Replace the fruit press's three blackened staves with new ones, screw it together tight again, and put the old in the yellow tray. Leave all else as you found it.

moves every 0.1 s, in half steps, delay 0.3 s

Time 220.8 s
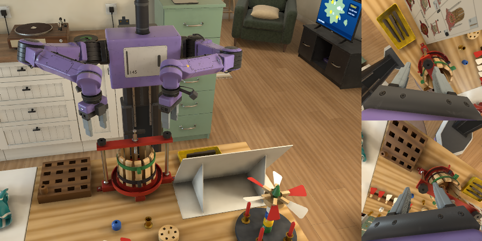C534 R427683505500600500560500580056e360629556 L498683521500600500455500411056e560639577

R438466542 L540464564
R466482523 L525482535
hold
hold
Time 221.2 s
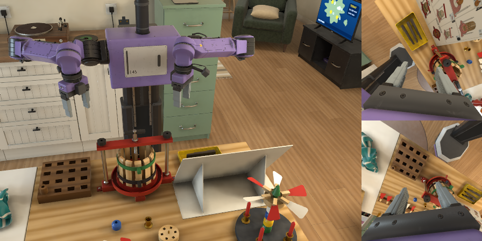C534 R409670517501600500560500580070e346633570 L509670540499600499455499411070e574631591

hold
hold
hold
hold
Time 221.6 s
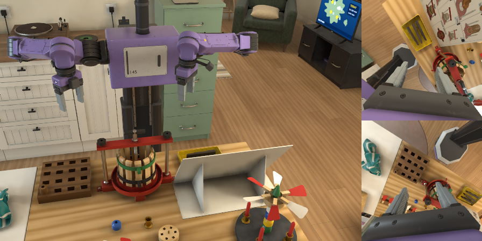C534 R405668520500600500560499580070e343634573 L512668544500600500455500411070e577629595

R500500502
hold
hold
hold
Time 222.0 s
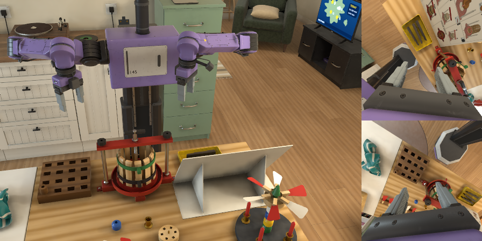C534 R405668520500600501560499580070e343634573 L512668544500600500455500411070e577629595

hold
hold
hold
hold
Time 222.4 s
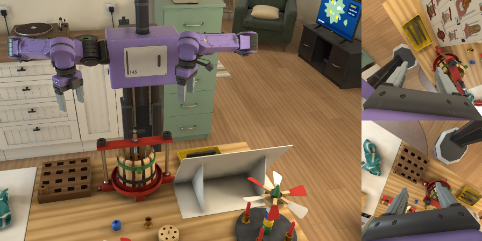C534 R405668520500600501560499580070e343634573 L512668544500600500455500411070e577629595

hold
hold
hold
hold
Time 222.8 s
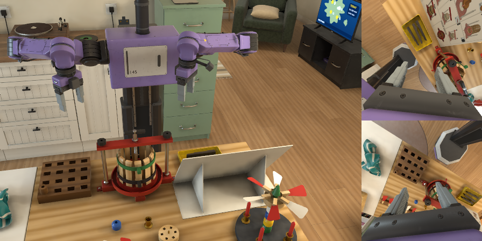C534 R405668520500600501560499580070e343634573 L512668544500600500455500411070e577629595

done
